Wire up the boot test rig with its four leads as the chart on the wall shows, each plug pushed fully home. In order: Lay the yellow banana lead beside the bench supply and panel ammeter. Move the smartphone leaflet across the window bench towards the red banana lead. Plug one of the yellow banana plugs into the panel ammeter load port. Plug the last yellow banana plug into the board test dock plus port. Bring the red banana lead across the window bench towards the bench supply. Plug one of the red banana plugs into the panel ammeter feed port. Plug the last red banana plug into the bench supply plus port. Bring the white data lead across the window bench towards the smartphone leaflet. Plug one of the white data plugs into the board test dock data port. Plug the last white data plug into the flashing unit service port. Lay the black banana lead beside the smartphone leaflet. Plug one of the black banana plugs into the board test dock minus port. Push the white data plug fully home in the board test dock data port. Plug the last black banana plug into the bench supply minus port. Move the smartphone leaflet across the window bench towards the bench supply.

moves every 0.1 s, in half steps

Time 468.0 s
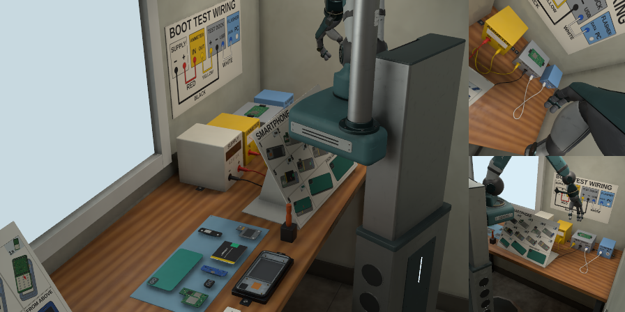C527 R580644721546589499439533572072t515503624i522590626m504590625e576529637

hold
hold
hold
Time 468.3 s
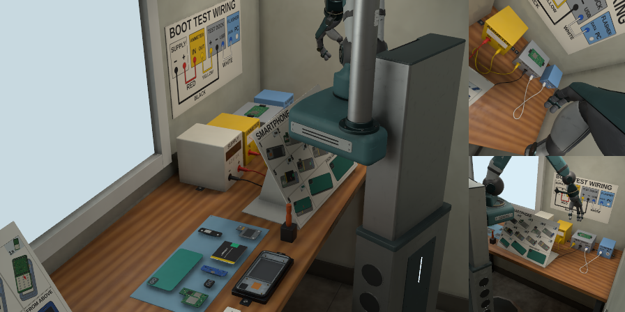C527 R580644721546589499439533572072t515503624i522590626m504590625e576529636

done
